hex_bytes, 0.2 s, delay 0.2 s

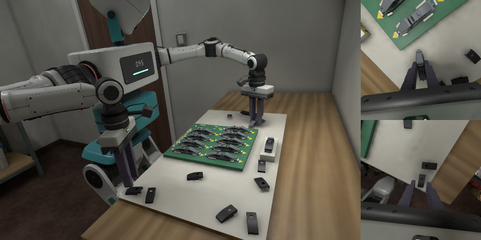R -187 362 499, 0 100 0, -13 0 -99, 34. L 291 397 867, 0 100 0, -58 0 82, 22. Base. Camera 426, -5 37 93, 99 12 0

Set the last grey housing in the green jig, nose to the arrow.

800800800800800800BC88228206FB7FF800771FFF800800800
